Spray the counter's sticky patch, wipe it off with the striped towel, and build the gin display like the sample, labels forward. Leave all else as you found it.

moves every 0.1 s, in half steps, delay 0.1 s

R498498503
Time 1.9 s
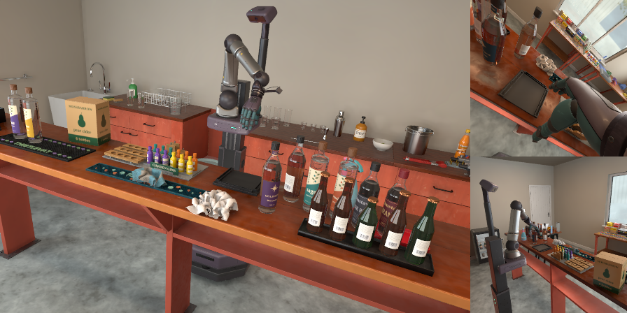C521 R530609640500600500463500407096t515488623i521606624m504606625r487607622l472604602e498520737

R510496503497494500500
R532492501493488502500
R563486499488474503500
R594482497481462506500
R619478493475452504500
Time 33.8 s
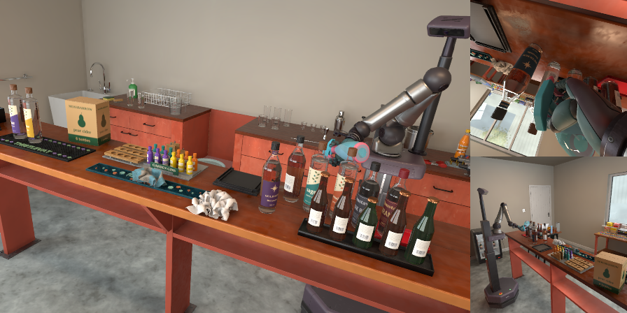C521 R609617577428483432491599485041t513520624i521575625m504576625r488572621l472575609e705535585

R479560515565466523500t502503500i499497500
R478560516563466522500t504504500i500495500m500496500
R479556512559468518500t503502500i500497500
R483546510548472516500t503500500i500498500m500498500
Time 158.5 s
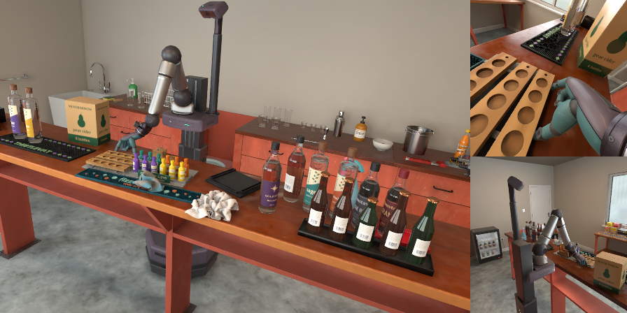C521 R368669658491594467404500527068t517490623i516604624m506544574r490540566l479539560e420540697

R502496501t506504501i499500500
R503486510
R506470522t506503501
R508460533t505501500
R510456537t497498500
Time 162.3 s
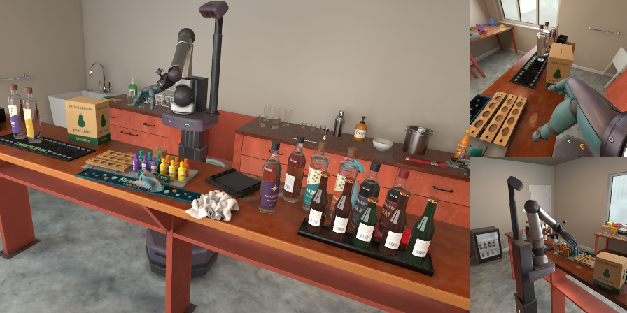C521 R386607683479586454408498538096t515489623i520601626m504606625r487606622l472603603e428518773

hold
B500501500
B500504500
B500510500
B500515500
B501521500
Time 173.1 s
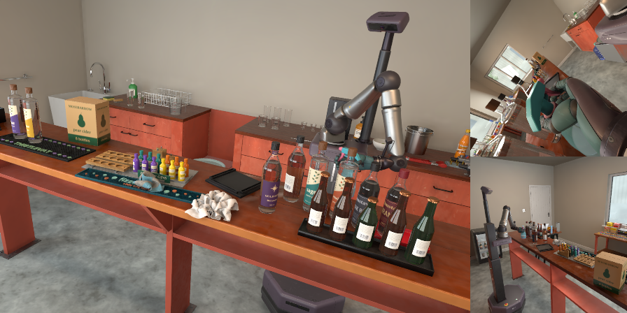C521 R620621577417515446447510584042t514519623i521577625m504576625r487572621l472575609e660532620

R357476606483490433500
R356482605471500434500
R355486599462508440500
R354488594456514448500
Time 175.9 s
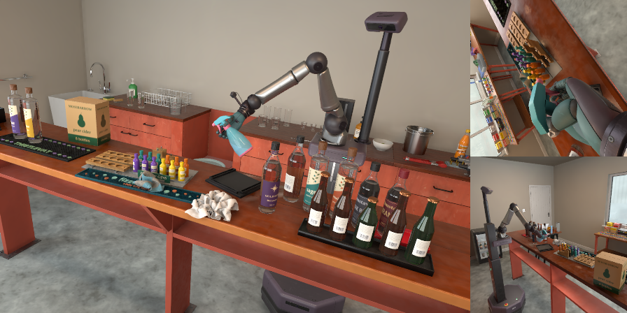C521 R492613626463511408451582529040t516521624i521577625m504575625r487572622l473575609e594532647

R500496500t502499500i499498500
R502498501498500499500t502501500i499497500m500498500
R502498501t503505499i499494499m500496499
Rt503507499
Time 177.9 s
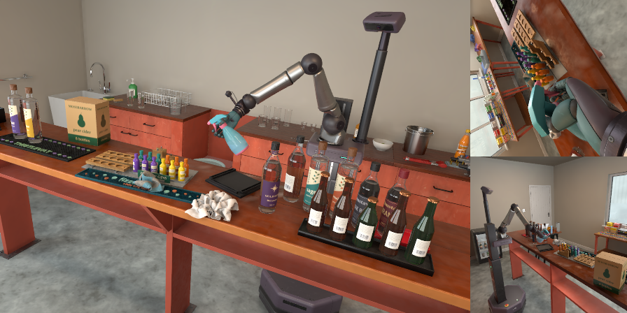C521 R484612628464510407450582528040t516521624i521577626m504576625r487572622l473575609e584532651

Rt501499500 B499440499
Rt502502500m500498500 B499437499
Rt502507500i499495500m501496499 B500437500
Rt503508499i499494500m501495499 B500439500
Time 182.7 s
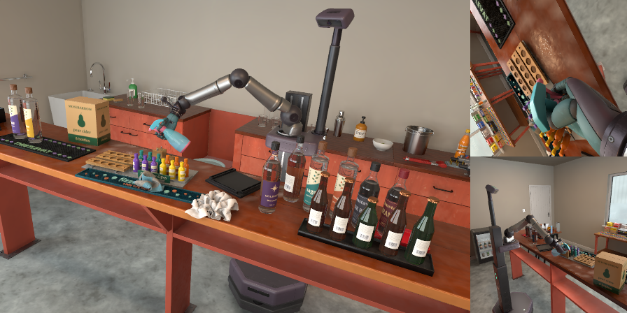C521 R412633659477514404462590522012t519536621i520564623m504561622r487565622l473575609e511559676

Rm500495499r500497500
hold
Rt498527488l501495500
R504498501500500500500t499514495i500491498m500498499r500501500l501496500
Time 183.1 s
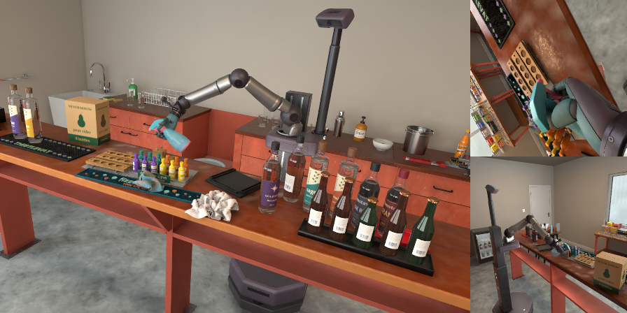C521 R412633659477514404462590522012t519535621i520563623m504560623r487562622l473574609e511559676

Rt501500500i500501500m500501500l500501500
Rt500498500i500502500m500503500r500504500l500502500
Rt501498500i500503500m500504500r500505500l500504500
Rt500494501i500507501m500509500r500511500l500507500
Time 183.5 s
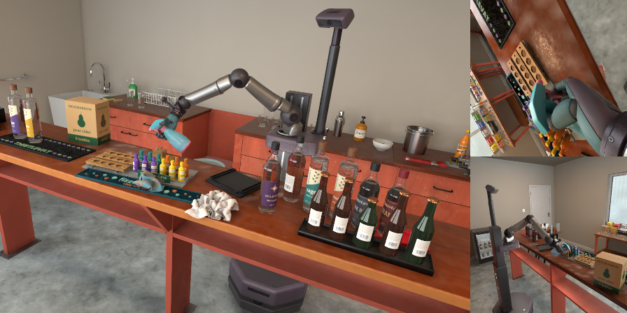C521 R412633659477514404462590522023t517529622i520568624m504566624r487564622l473576609e511559676

Rt499491501i500509501m500510500r500511500l500504500
Rt499489502i501510501m499509500l500500501
R503496502t499490502i501508501m499505501
Rt500491502i501504501
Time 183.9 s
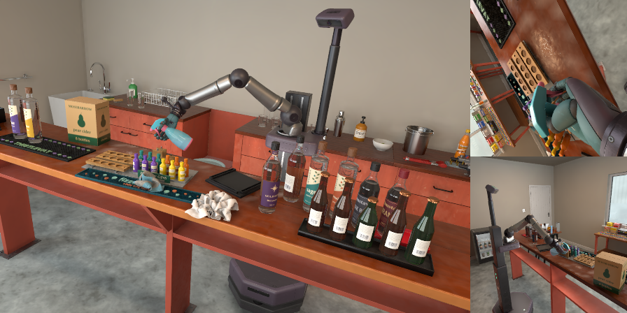C521 R412633659477514404462590522044t514519623i521579625m504578624r487576622l473580609e511559676

Rt501501501r500498500l500501500
Rt502514498i499493499m500498499l499502500
Rt504528494i499486498m500494498l499500500
Rt505537488i499478496m500490498
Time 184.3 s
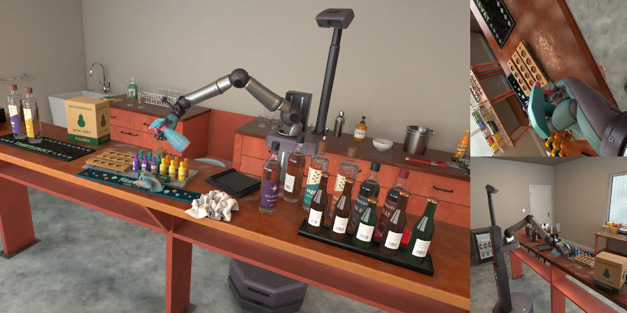C521 R412633659477514404462590522044t514521624i522581625m504579625r487574622l473581609e511559677

Rt504528491i499481497l500496500
Rt501515496i499488499m500496500r500498500l501498500
Rt498504500i499496500m501500501
Rt497500501i500499501m501503501
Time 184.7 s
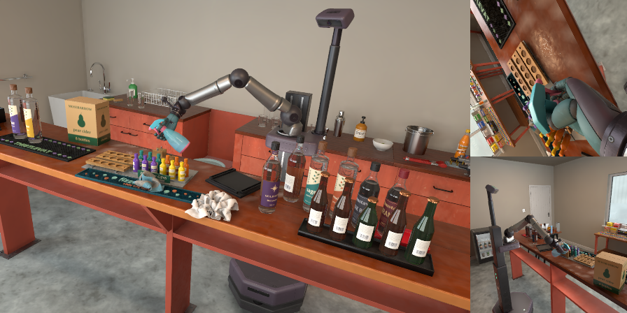C521 R412633659477514404462590522025t517533622i521573624m504572624r487573622l473582609e511559676

Rt497499501i500500501m501503501
R502496501t498499500i500500501m500502500
Rt500499500i499499500m500501500
Rt501499501i499499500
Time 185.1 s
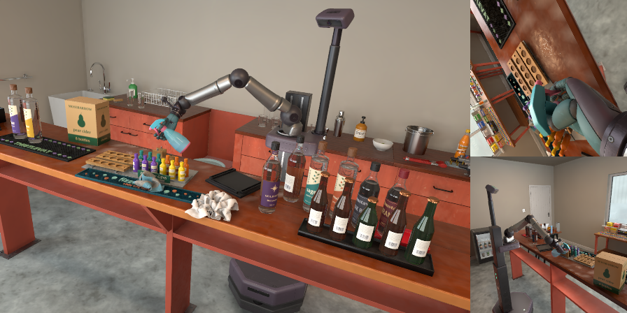C521 R412633659477514404462590522036t513526623i522578626m504577625r488572622l473580609e511559677

R503496502t502499501
Rt502499501l499500500
Rt503500500
Rt503500500i499498500
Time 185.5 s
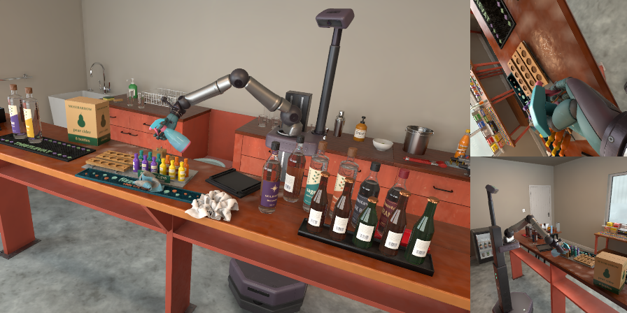C521 R411633660477514404462590522041t512523624i522579626m504578625r487572622l473580609e511559677

Rt503505499i499495499m500497499l500499500
Rt504519496i499488498m500494499
Rt506533489i499480496m500489498l500498500
Rt506539484i499476495m500487497l500496500
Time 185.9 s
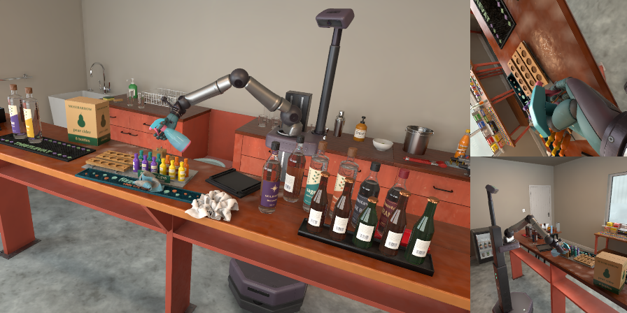C521 R411633660477514404462590522032t514528623i521576625m504575624r487572622l473580609e511559677

Rt504532486i499479495l499494501
Rt501527488i499481495m501491497r500497500l499492501
Ri500483495m501495499r500496500l500491501
Rt499525489i500483496r500496500l501492500
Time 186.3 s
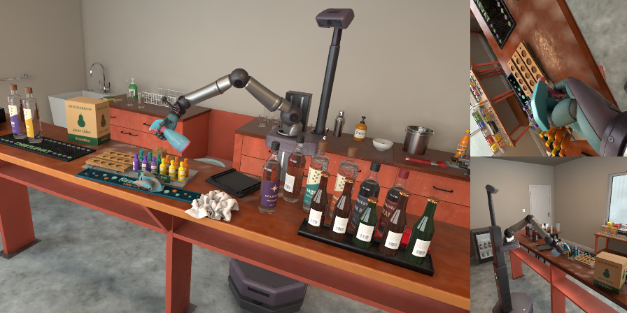C521 R411633660477514404462590522010t518539620i520566623m504563621r487571622l472579609e511559677

Rr500497500l502492500
Rt499527487r500497500l502492500
Ri500484495m500498500l501492500
Rm500497500r500498500
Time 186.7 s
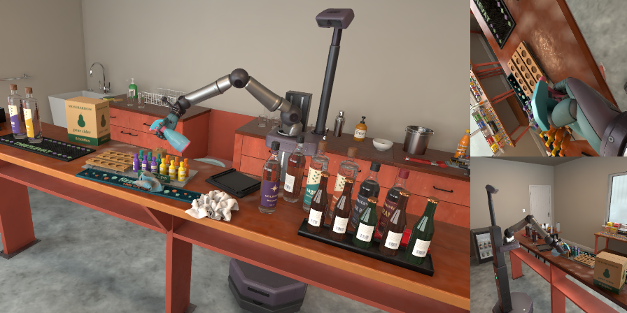C521 R411633660477514404462590522009t518539620i521565623m505561621r488567622l473577609e511559677

Rt499526488i500485496l500494500
R504494501t499513495i500493499m500499500l500497500
R504492501t500500499i500501501m500501500r500501500l500501500
Rt500498500i500502500m500504500r500504500l500502500
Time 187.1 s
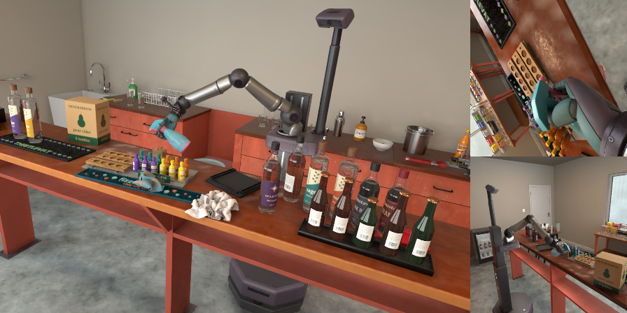C521 R411633660477514404462590522010t517537621i521565623m505560622r488565622l473577608e511559677

Rt501499500i499502500m500504500r500505500l500503500
hold
R502496501l500501500
Rt502505499m500497499l500497500
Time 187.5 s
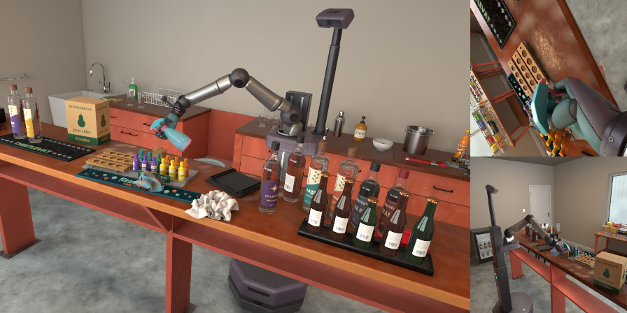C521 R412632659477514404462590522023t516531622i521570624m505567623r488570622l473580608e511559676

Rl500496500
Rt503506498i500497499
Rt503507498i500496499m499496498
B500501500
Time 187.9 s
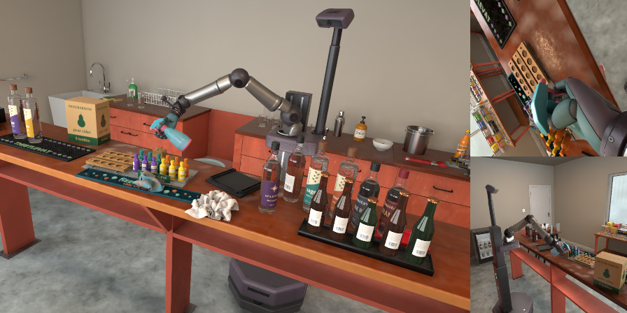C521 R411632659477514404462590522021t516532621i521570624m505567622r488570622l473576608e511559677

Rt503506498m499495498 B500503500
Rt503507498i500496499 B500505500
B500506500
Rt503506499m500496500 B500507500
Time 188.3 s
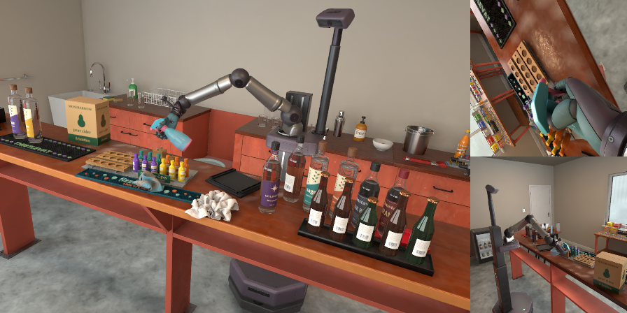C521 R413632659477514404462590522018t517534621i521569623m505565621r488570622l473576608e512559676

Rt503507499i500496500 B500509500
Rm500496500 B500510500
Rt503507498 B499510500
B499510500
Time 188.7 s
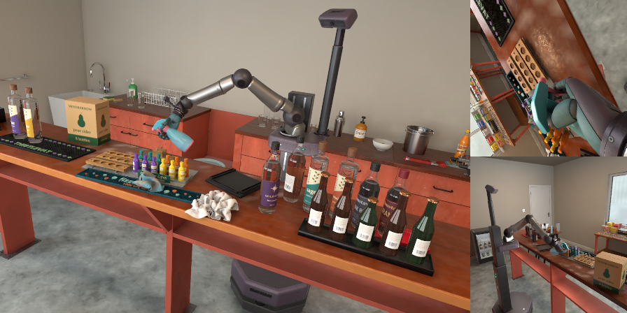C521 R416632658477514404462590522017t518534621i521569623m505565622r488570622l473576608e516559674

B500511500
B500511500
Ri499495499 B500510500
B500509500
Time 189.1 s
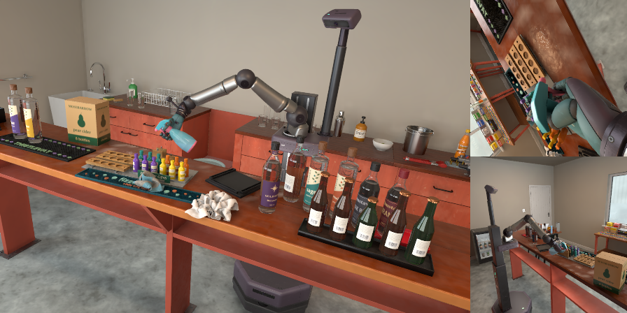C521 R420632656477514404462590522017t518535621i521569623m505565622r488570622l473576608e520559673

B500509500
B500508500
B500506500
Rm500497498 B500504500
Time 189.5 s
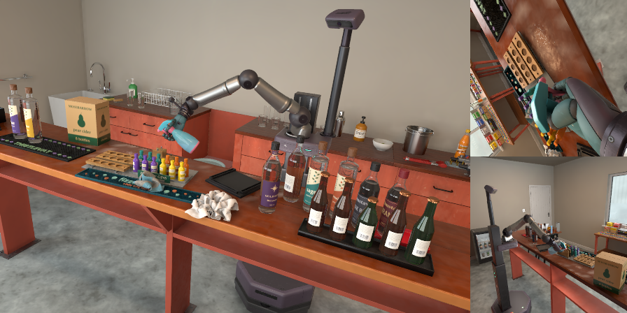C521 R423632655477514404462590522017t518535621i520569623m505565622r488570622l473576608e523559672

hold
Rt502507498 B500501500
B500501500
B500503500
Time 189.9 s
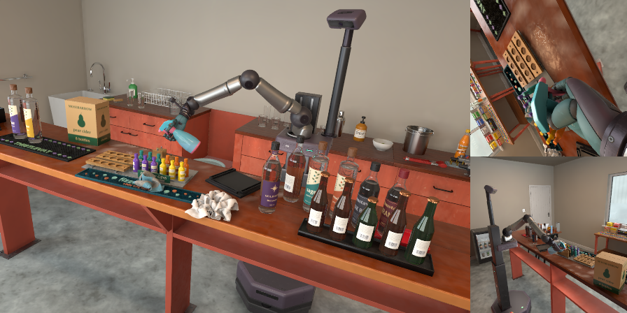C521 R424632655477514404462590522016t518535621i520569623m505564621r488570622l473576608e524559672

Ri500495499m500498500 B500504500
B500506500
B499507500
Rm500498500 B499509500
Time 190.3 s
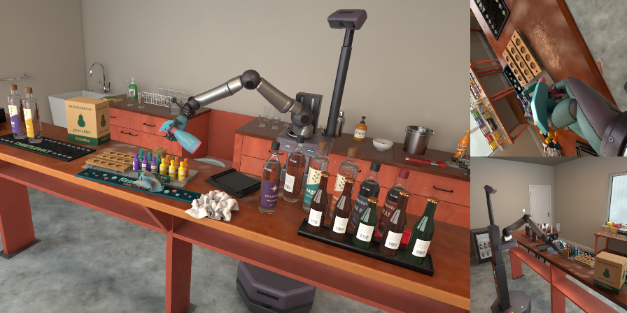C521 R426632654477514404462590522017t518535621i521568623m505564621r488570622l473576608e526559671

B500509500
B500510500
Ri500495500 B500510500
B500511500
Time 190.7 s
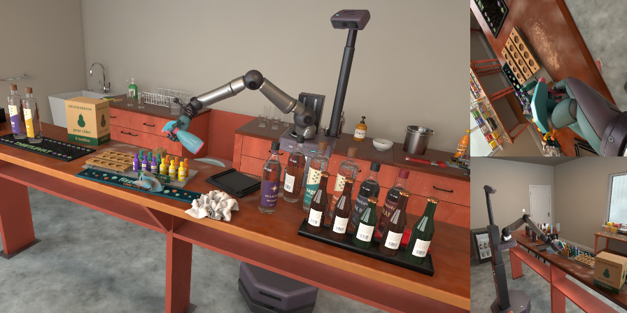C521 R430632652477514404462590522017t518535621i521568623m505565622r488570622l473576608e530559669

B500511500
Ri499494499 B500510500
B500509500
B500509500
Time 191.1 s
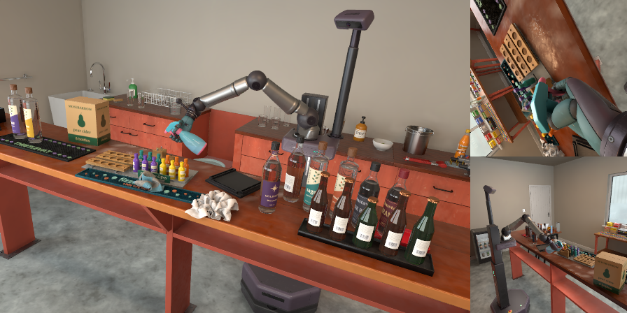C521 R434632651477514404461590522017t518535621i521569624m505565622r488570622l473576608e533559668

B500508500
B500506500
Ri500494498m499498499 B500505500
Rt502508498
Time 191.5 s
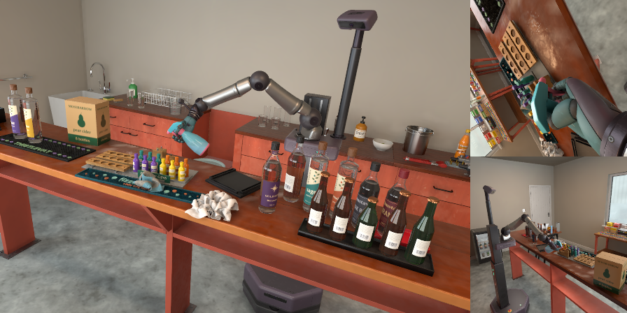C521 R436632650477514404462590522017t518535621i521569624m505565622r488570622l473576608e536559667

Ri500494498
B499501500
B499502500
Ri499495500 B500504500
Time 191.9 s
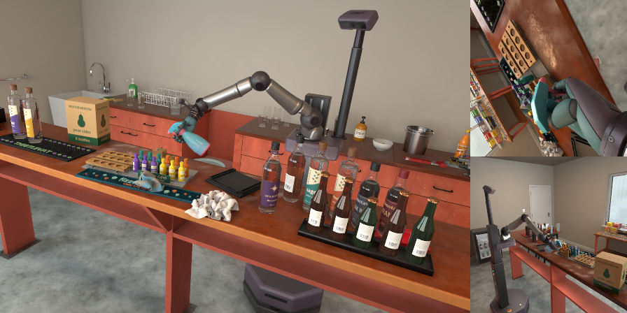C521 R437632650477514404462590522016t518535621i521568623m504565621r488570622l473576608e537559667

B500506500
Rm500498500 B500508500
B500509500
Rt503507498 B500510500
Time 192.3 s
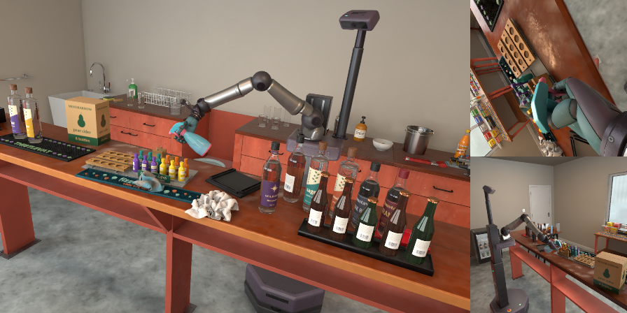C521 R440632649477514404462590522017t517535621i520569624m504565622r488570622l473576608e540559666

B500510500
B500510500
B500510500
B500510500
